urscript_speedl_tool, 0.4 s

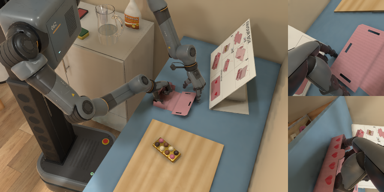R 113 1130 967, 46 87 -20, 52 -8 85, 28, tips 17 15 108, 27 77 109, 6 44 75, -13 40 66. L 247 1108 982, -7 99 8, -65 -10 75, 61, tips 17 7 123, 28 -99 125, 6 -44 75, -13 -40 66. Base. Camera 1136, 0 76 66, 100 0 0

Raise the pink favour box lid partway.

speedl(in_tool([0.000, 0.000, 0.000, 0.00, 0.00, 0.00]), a=5) # right
rq_move(175) # right
set_thumb([0.000, 0.000, 0.000]) # right
set_index([0.000, 0.000, 0.000]) # right
set_middle([0.000, 0.000, 0.000]) # right
set_ring([0.000, 0.000, 0.000]) # right
speedl(in_tool([0.012, 0.023, 0.013, 0.00, 0.00, 0.00]), a=5) # left
rq_move(92) # left
set_thumb([0.000, 0.000, 0.000]) # left
set_index([0.000, 0.000, 0.000]) # left
set_middle([0.000, 0.000, 0.000]) # left
set_ring([0.000, 0.000, 0.000]) # left
set_base([0.000, 0.000, 0.000])
